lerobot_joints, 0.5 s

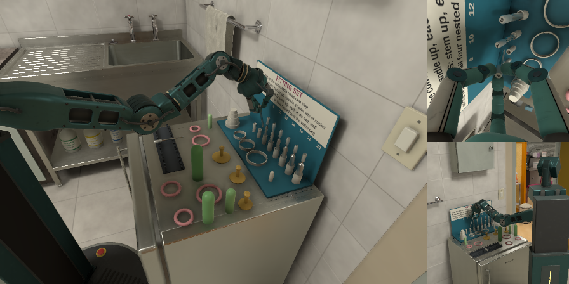R joints -50 58 60 -26 -57 -140, 580 520 172, 33 36 -87, -88 -21 -42, 9, tips 0 -12 151, 12 7 152, -11 6 152. Torso joints 613. Base. Camera 600 -256 588, -19 77 -61, 97 25 2
{"j1.pos": -49.5, "j2.pos": 58.5, "j3.pos": 60.3, "j4.pos": -25.5, "j5.pos": -56.8, "j6.pos": -140.3, "grip.pos": 6, "thumb_x.pos": 0.0, "thumb_y.pos": -12.2, "thumb_z.pos": 151.3, "index_x.pos": 12.1, "index_y.pos": 7.0, "index_z.pos": 152.0, "middle_x.pos": -11.1, "middle_y.pos": 6.4, "middle_z.pos": 152.0, "t1.pos": 612.6, "forward.pos": 0.0, "left.pos": 0.0, "turn_left.pos": 0.0}

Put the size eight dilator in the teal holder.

{"j1.pos": -50.4, "j2.pos": 56.0, "j3.pos": 61.9, "j4.pos": -26.6, "j5.pos": -56.4, "j6.pos": -139.0, "grip.pos": 0, "thumb_x.pos": 0.0, "thumb_y.pos": -12.3, "thumb_z.pos": 151.5, "index_x.pos": 9.9, "index_y.pos": 5.7, "index_z.pos": 151.1, "middle_x.pos": -9.5, "middle_y.pos": 5.4, "middle_z.pos": 151.2, "t1.pos": 612.6, "forward.pos": -0.1, "left.pos": 0.0, "turn_left.pos": 0.0}
